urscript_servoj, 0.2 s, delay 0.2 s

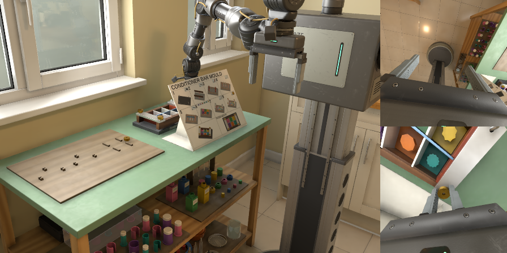R joints 55 120 -141 94 -8 12 -74, -94 -699 81, 0 0 -100, -65 -76 0, 26. L joints 150 -3 -135 104 -29 49 -161, 456 34 452, 0 0 -100, 0 -100 0, 110. Torso joints 872. Base. Camera 1254 439 693, -71 -60 -38, -65 76 2
servoj([0.9663, 2.0860, -2.4598, 1.6419, -0.1408, 0.2135, -1.2918]) # right
rq_move(194) # right
servoj([2.6194, -0.0526, -2.3479, 1.8110, -0.5107, 0.8485, -2.8016]) # left
rq_move(0) # left
set_torso([0.872])
set_base([0.000, 0.000, 0.0000])

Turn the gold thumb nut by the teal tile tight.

servoj([1.1326, 2.1867, -2.3963, 1.6376, -0.3800, 0.1843, -0.5240]) # right
rq_move(212) # right
servoj([2.6191, -0.0514, -2.3486, 1.8129, -0.5104, 0.8463, -2.8019]) # left
